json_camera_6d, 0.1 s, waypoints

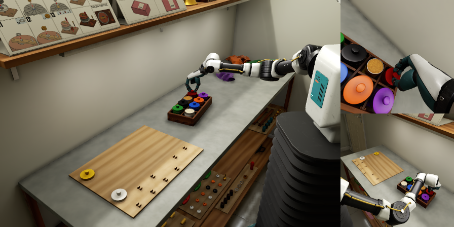R 137 -142 1661, 0 87 50, -89 -22 39, 16, tips 15 32 123, 23 64 125, 6 62 124, -10 43 56, -22 41 51. Base. Camera 792, -1 -87 -50
{"arm": {"position": [0.137, -0.142, 1.661], "rotation": [-0.447, 0.448, -0.775, -0.895, -0.222, 0.387], "gripper": 0.016, "thumb": [0.015, 0.032, 0.123], "index": [0.023, 0.064, 0.125], "middle": [0.006, 0.062, 0.124], "ring": [-0.010, 0.043, 0.056], "little": [-0.022, 0.041, 0.051]}, "base": [0.000, 0.000, 0.000]}

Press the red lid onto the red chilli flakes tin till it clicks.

{"arm": {"position": [0.134, -0.159, 1.634], "rotation": [-0.447, 0.447, -0.775, -0.895, -0.225, 0.386], "gripper": 0.027, "thumb": [0.015, 0.027, 0.123], "index": [0.024, 0.068, 0.125], "middle": [0.006, 0.067, 0.124], "ring": [-0.010, 0.041, 0.059], "little": [-0.022, 0.040, 0.055]}, "base": [0.000, 0.000, 0.000]}
